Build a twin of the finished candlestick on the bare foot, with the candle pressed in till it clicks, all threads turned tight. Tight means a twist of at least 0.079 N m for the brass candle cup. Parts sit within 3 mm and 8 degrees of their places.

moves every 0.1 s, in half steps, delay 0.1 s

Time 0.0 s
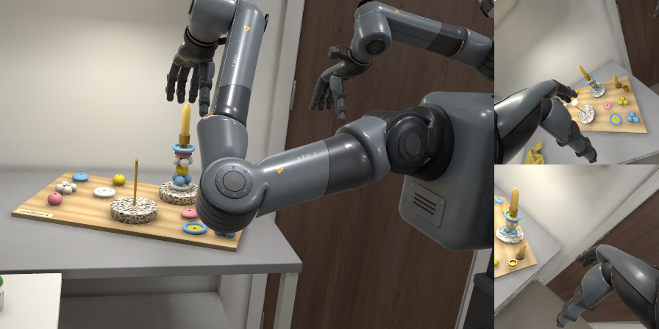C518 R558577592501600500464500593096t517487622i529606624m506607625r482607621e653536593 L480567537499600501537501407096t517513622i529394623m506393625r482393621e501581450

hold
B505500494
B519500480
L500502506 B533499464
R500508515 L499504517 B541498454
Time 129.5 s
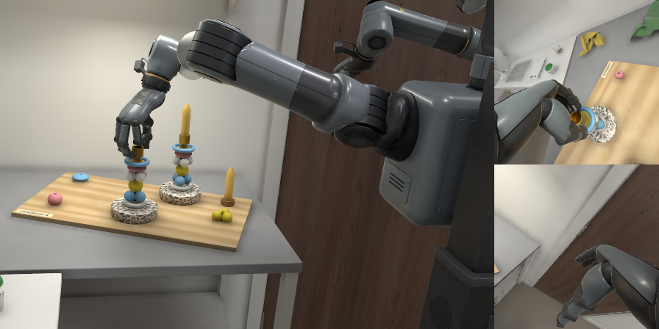C518 R569577619501600500478500598096t517487622i529606623m506607625r482607621e663536607 L447603569511598517556480581035t517479623i526427625m506427624r487460567e491537499

L502500499500506500500t500496500i499506500m500505500
L502498499500516500500t500497500i499506500m500505500
L500498500500532500500t500497500i499506500m500505500
L499500502501564498500t500497500i500500499m500505500
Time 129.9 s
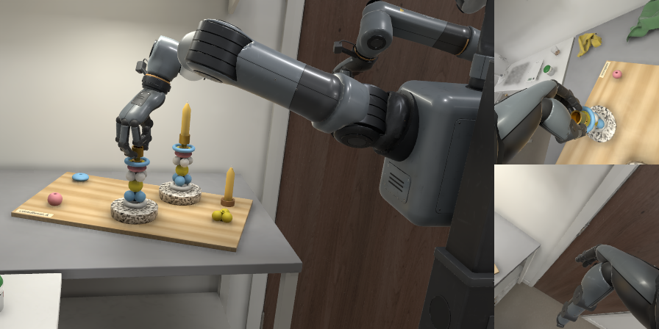C518 R569577619501600500478500598096t517487622i529606623m506607625r482607621e663536607 L447604569512598516560480577024t517474623i525434625m506433625r487460567e491536498

L501500504501594498500t500495499i500504499m500502499
L503500503502608499500t501484496i499509497m500506497r500500497
L503500503502610499500t502475492i499514496m500511495e527476455
L503502503502610499500t502474490i499515495m500512494r500500497
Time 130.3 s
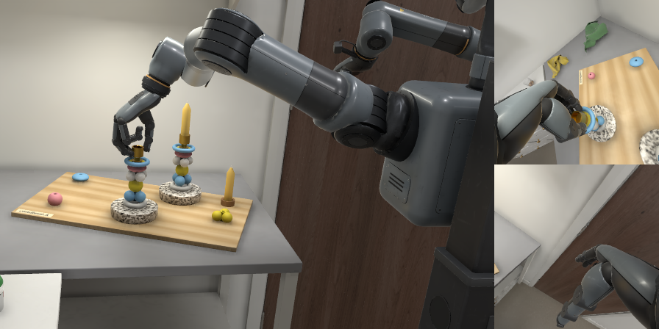C518 R569577619501600500478500598096t517487622i529606623m506607625r482607621e663536607 L447604569520598502597480515021t517472623i525436625m506435624r487460565e497529489

L503504503504610499500t502473490i499516495m500514494r500500497
L505504503503606497500r500500497
L504506501501602498500r500500497
L504508501501598498500r500500497
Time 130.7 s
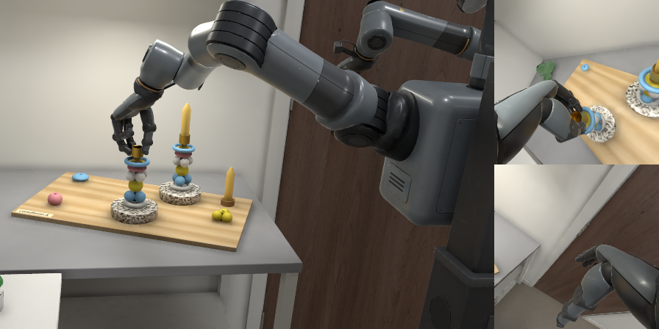C518 R569577619501600500478500598096t517487622i529606623m506607625r482607621e663536607 L447604569516598489583480447020t517472623i525436625m506435624r487460562e500527484

L506508500501598498500
L506510500499590496500m500513495r500499497
L504510501499576496500
L506508498499566496500
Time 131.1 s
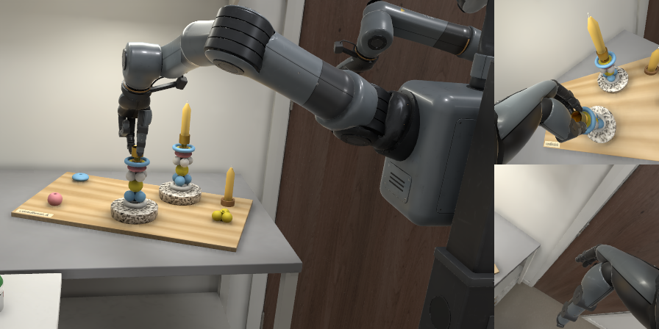C518 R569577619501600500478500598096t517487622i529606623m506607625r482607621e663536607 L447604569504598481527481406019t518472623i525437625m506436624r487460559e498530484

L506508498499564496500r500499499
L506508498499554496500
L500500500500484500500
hold
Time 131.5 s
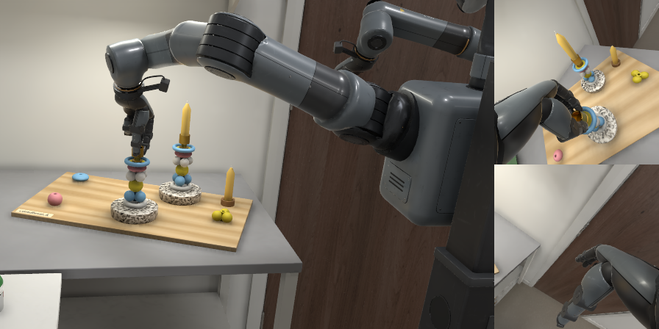C518 R569577619501600500478500598096t517487622i529606623m506607625r482607621e663536607 L447604569496598482486482403019t520473623i525437625m506437624r487458557e496532487

Lt499472490m500511496r500499500
hold
hold
hold
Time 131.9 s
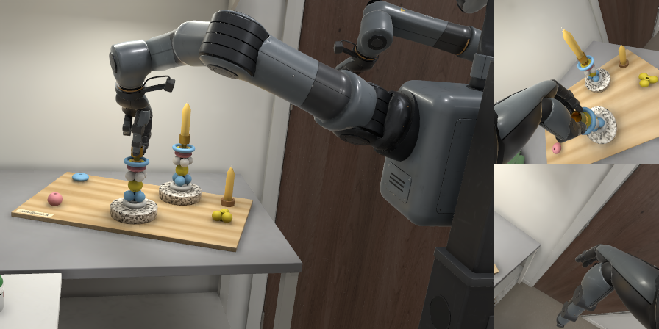C518 R569577619501600500478500598096t517487622i529606623m506607625r482607621e663536607 L447604569498598482499482402019t517472623i525437625m506436624r486457557e497532486

L500502500498504499500
L501504502498508499500
L501506502498512501500
L502506499500518500500
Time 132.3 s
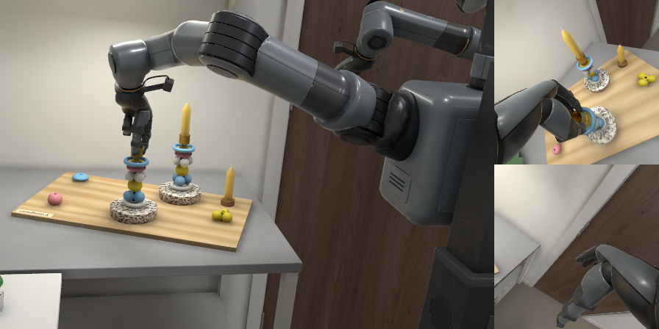C518 R569577619501600500478500598096t517487622i529606623m506607625r482607621e663535607 L447604569497598482495482402020t517473624i525437625m506437624r486457557e496532487

L502506499499524498500
L502506501498528499500
L502506499498524499500
L500500500500490500500
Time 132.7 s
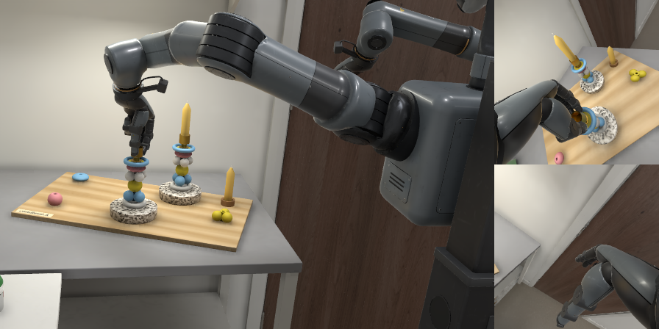C518 R569577619501600500478500598096t517487622i529606623m506607625r482607621e663536607 L447604569494598483479482404019t519473624i525437625m506438624r486457557e495533488

hold
Lt499471489i499514495
hold
hold
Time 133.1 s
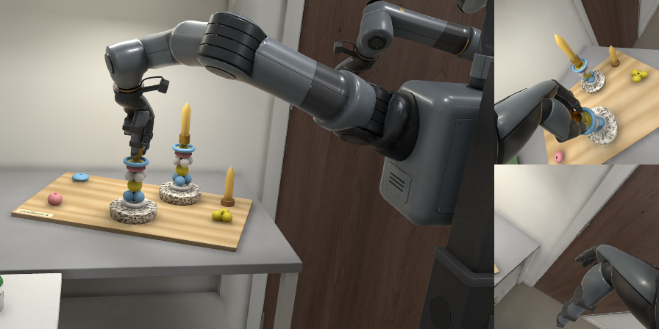C518 R569577619501600500478500598096t517487622i529606623m506607625r482607621e663536607 L447604569495598483485483403019t517473623i525437625m506437624r486457557e496532487

Lt500484495i499508498m500506497
Lt500499500i500501500m500501500
Lt500501500i500499500m500499500
L500498500500502500500t500501500i500498500m500498500
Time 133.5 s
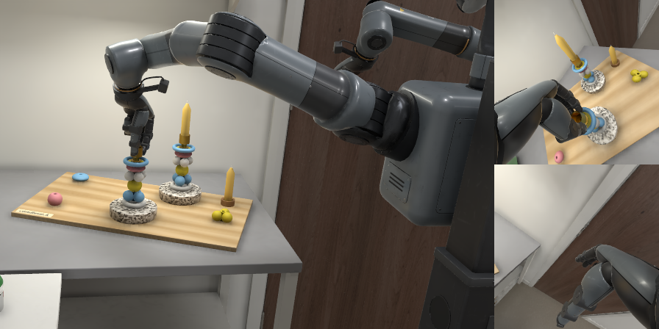C518 R569577619501600500478500598096t517487622i529606623m506607625r482607621e663536607 L447604569495598483485483403022t517475624i525436625m506437624r486457557e496532487

Lt500501500i500498500m500497500
L502496499t500501500i500497500m500497500
L506482500t500506500i501492500m500492500r500501503
L518468497t500507499i501492500m500492500r500502506
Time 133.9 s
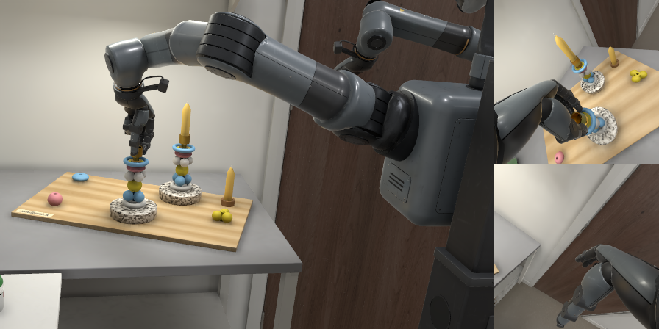C518 R569577619501600500478500598096t517487622i529606623m506607625r482607621e663536607 L447603569495598483484483403029t517477624i525432625m506432624r486457557e496532487

L552462492502506499500t500505500r500503507
L588466488505512496500t500501500r500501506
L606482491507512496500r500500504
L613500501507514496500
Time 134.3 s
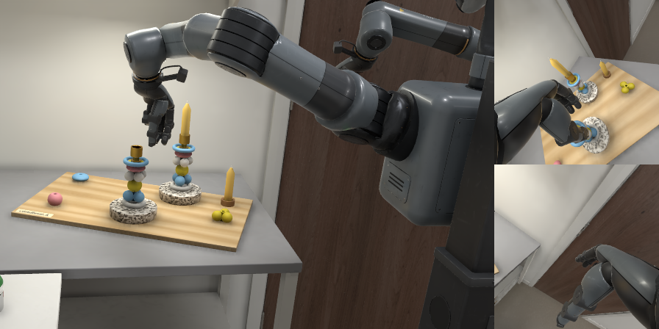C518 R569577619501600500478500598096t517487622i529606623m506607625r482607621e663536607 L464596567495599487478486403039t517482624i526426625m506426624r487460565e503529477

L607516519507516496500
L599526534507514496500r500500501
L589534552507514494500
L581538564507514494500
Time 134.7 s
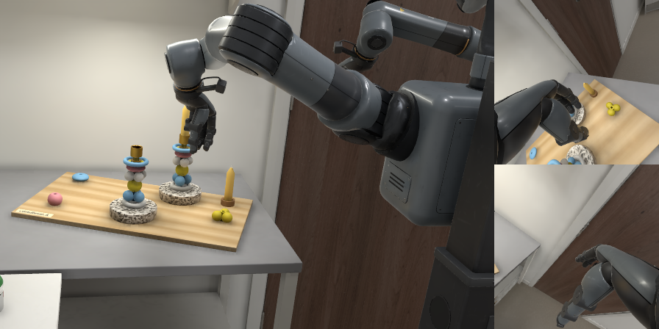C518 R569577619501600500478500598096t517487622i529606623m506607625r482607621e663536607 L486601575496600493467492406039t517481624i526426625m506426624r487459567e504528476

L567540576507514494500
L557540584509514495500
L543536577507512496500
L531532566505508496500
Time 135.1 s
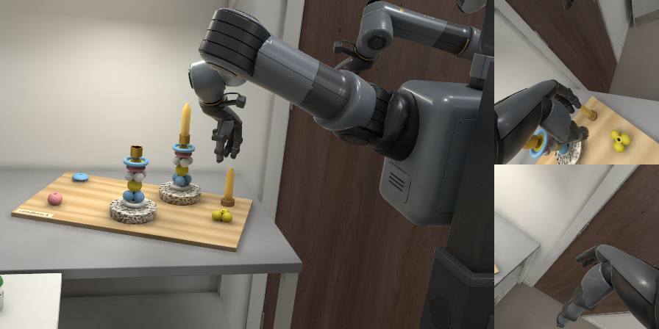C518 R569577619501600500478500598096t517487622i529606623m506607625r482607621e663535607 L499610592499600497457497410039t517481624i526426625m506426624r487459567e495532490

L519526545504504499500
L511518526504502499500
L505508511
hold
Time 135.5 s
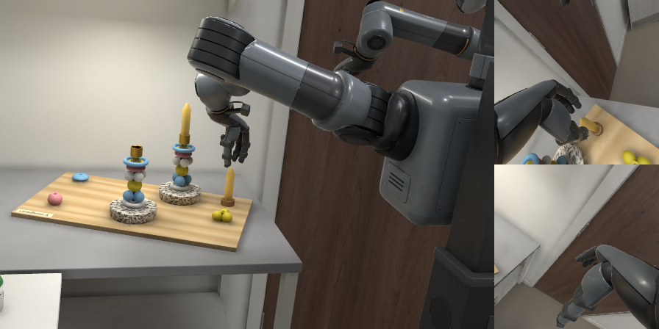C518 R569577619501600500478500598096t517487622i529606623m506607625r482607621e663536607 L502614599501600499455500411039t517481624i526426625m506426624r487459567e492535496

hold
hold
hold
L499508502
L499518504
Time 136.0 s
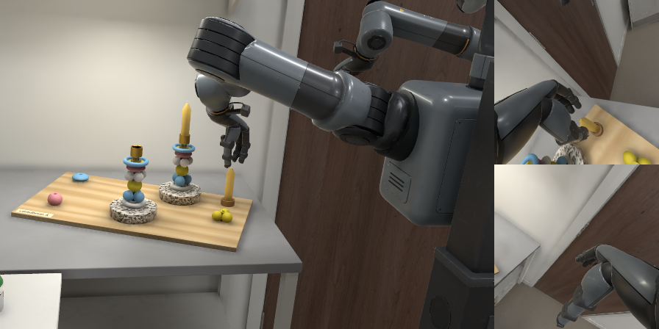C518 R569577619501600500478500598096t517487622i529606623m506607625r482607621e663536607 L502614599501600500455500411039t517481624i526426625m506426624r487459567e492536497

L497538505
L497552503
L501542502
L502528499
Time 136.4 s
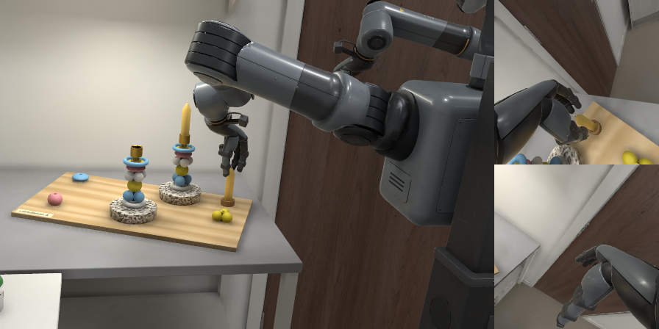C518 R569577619501600500478500598096t517487622i529606623m506607625r482607621e663536607 L501622600501600499455500411039t517481624i526426625m506426624r487459567e490537500

L502516499
L500510500
hold
hold
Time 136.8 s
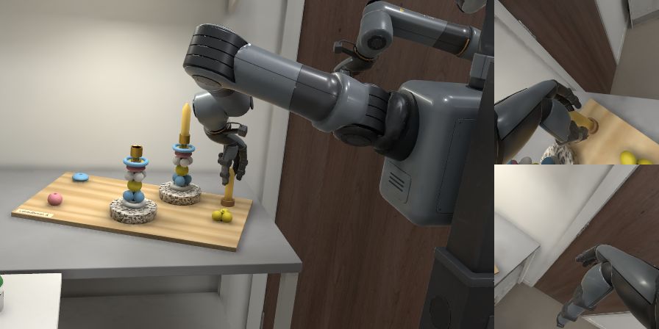C518 R569577619501600500478500598096t517487622i529606623m506607625r482607621e663536607 L502626600500600500455500411039t517481624i526426625m506426624r487459567e490539501

hold
Lt500497500i500504500m500503500
Lt500494500i499506500m500505500
Lm500505500
Lt499495500i499506500m500505500
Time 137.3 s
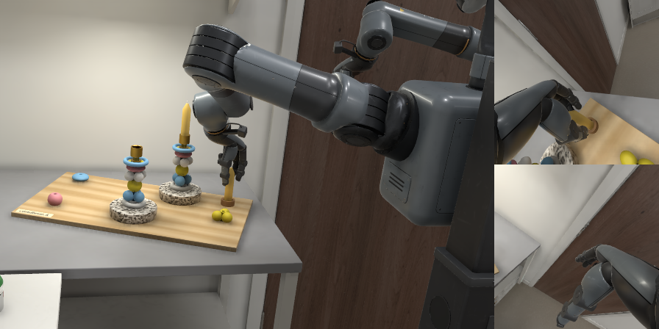C518 R569577619501600500478500598096t517487622i529606623m506607625r482607621e663536607 L502626600500600500455500411031t517477624i526431625m506430625r487459567e490539501

Lt499496500i499506500m500505500
Lt500496500i499506500m500505500
Lt500496500i499506500m500505500
Lt500495500i499506500m500505500
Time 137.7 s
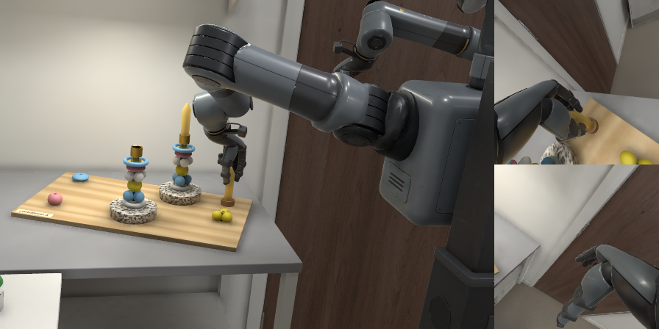C518 R569577619501600500478500598096t517487622i529606623m506607625r482607621e663536607 L502626600500600500455500411020t517473624i525438625m506436625r487459567e490539501

Lt500495500i499506500m500505500
Lt500500499i500502500m500505500
Lt501493498i500504498m500502499r500500499
Lt502485496i499507497m500505497r500500497
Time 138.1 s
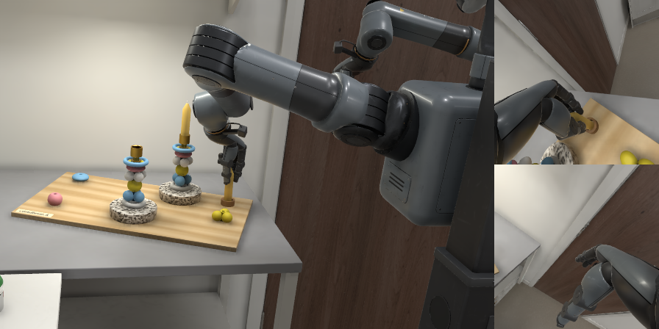C518 R569577619501600500478500598096t517487622i529606623m506607625r482607621e663536607 L502626600500600500455500411015t516472624i524442626m506440625r487459567e490539501

Lt502481495i499508497m500505497
L500492500t502483495m500506497r500500497
L500482500i499509497m500508497r500500497
L500472500t501484495i499510497r500500497
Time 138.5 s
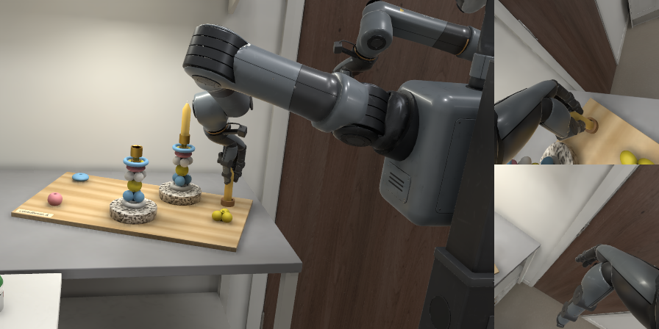C518 R569577619501600500478500598096t517487622i529606623m506607625r482607621e663536607 L501625600501600500455500411012t517469623i525442625m506439625r487459563e490538501

L499466496r500500497
L495458483t502483494r500500497
L489450468i499510496m500509496
L476444444500498500500t502482494r500499497
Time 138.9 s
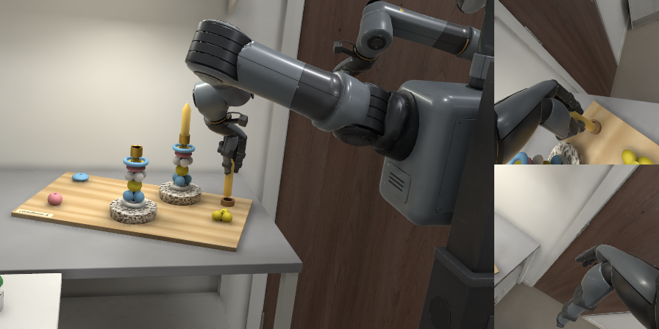C518 R569577620501600500478500598096t517487622i529606623m506607625r482607621e663536607 L501619599500600500455500411012t516469623i524442625m506439625r487459560e491536497

L465442427e537476427
L457440421
L448442421498498501500r500499499
L436444429
